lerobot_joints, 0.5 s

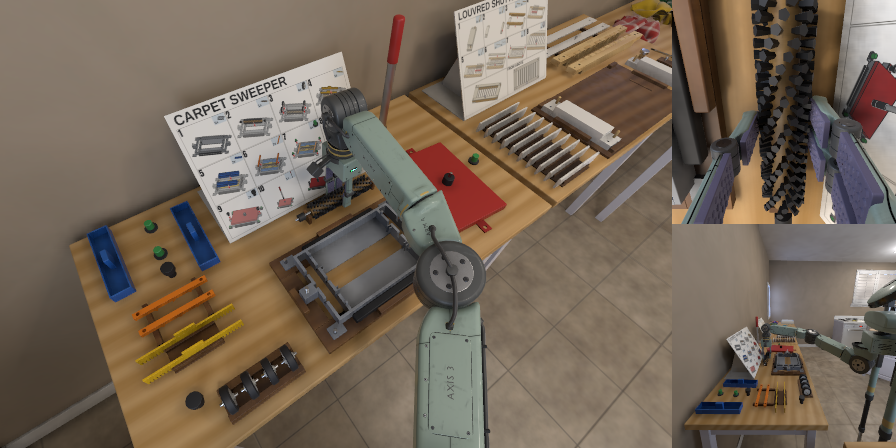R joints 30 105 -96 45 -75 97 -95, 898 -85 36, 0 0 -100, 94 35 0, 41. Torso joints 580. Base. Camera 371 85 694, 55 -17 -82, -26 -96 2
{"j1.pos": 29.9, "j2.pos": 105.4, "j3.pos": -96.1, "j4.pos": 44.8, "j5.pos": -74.9, "j6.pos": 96.8, "j7.pos": -95.3, "grip.pos": 34, "t1.pos": 580.3, "forward.pos": 0.0, "left.pos": 0.0, "turn_left.pos": 0.0}

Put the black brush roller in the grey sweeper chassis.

{"j1.pos": 29.9, "j2.pos": 105.4, "j3.pos": -96.1, "j4.pos": 44.8, "j5.pos": -74.9, "j6.pos": 96.8, "j7.pos": -95.3, "grip.pos": 29, "t1.pos": 580.3, "forward.pos": 0.0, "left.pos": 0.0, "turn_left.pos": 0.0}
